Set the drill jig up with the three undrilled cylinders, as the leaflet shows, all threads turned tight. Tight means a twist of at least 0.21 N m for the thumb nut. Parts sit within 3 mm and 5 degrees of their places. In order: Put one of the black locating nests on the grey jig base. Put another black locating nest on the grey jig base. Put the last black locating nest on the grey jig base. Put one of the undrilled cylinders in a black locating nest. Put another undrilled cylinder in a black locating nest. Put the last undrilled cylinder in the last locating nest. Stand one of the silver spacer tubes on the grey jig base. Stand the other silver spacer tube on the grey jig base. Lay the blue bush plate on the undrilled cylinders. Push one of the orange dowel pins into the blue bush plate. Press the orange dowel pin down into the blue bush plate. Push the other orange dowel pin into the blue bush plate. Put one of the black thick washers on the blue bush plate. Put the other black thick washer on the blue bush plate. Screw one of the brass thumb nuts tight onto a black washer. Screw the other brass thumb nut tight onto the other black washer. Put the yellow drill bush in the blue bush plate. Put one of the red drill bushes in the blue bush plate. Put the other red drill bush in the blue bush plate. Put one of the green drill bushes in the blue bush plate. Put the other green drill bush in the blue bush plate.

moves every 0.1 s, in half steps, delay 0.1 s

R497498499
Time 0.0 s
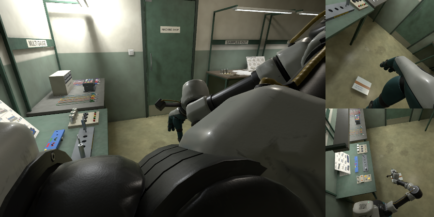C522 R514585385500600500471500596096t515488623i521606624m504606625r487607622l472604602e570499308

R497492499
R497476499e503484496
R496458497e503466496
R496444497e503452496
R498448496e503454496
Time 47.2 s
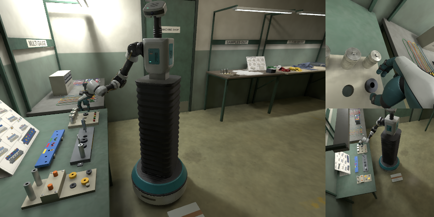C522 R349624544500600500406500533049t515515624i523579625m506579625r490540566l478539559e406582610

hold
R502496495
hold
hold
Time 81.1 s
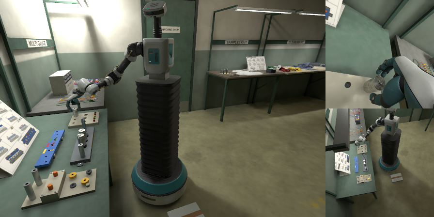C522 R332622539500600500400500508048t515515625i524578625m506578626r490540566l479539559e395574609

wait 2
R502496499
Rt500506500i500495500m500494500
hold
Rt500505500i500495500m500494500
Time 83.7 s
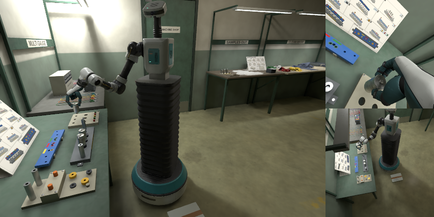C522 R356598503500600500405500468027t515525624i524568625m506567625r490541556l478541551e410587577

R566456407498470501500r500502499
R565458406498470501500
R564458408500470500500
R567464405500470500500
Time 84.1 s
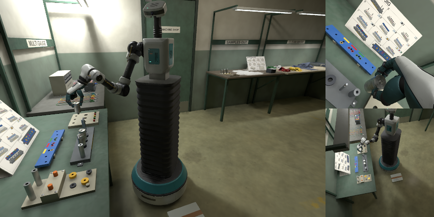C522 R368590484499600500414499449027t515525624i524568625m506567625r490543556l478542551e422586557

R567480405500470500500
R561514416498470501500
R546556440498470501500
R528590466499474498500
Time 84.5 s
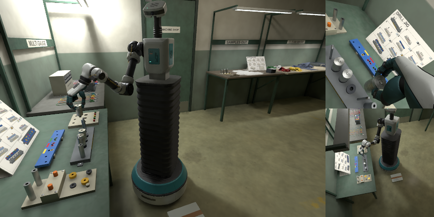C522 R379588468499600500424500435027t515525624i524568625m506567625r490543556l478542551e433581542

R512600488499484498500
R503590501
R502572504
R502542504
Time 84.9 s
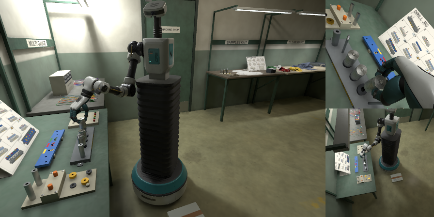C522 R382608464500600500433500426027t515525624i524568625m506567625r490543556l478542551e436585547

R503516501
hold
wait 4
R502494504
hold
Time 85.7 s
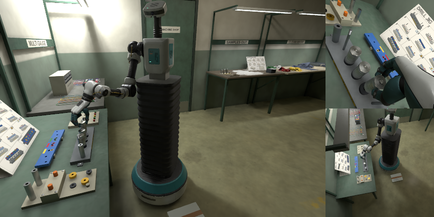C522 R382613464500600500433500426027t515525624i524568625m506567625r490543556l478542551e437586549

hold
hold
R503498501
R504504500
R504508500
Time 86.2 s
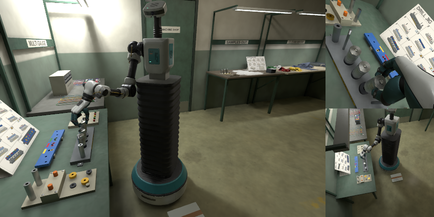C522 R382612464500600500433500426027t515525624i524568625m506567625r490543556l478542551e436586549

R505508502
R503506501
R503506501
R503506501
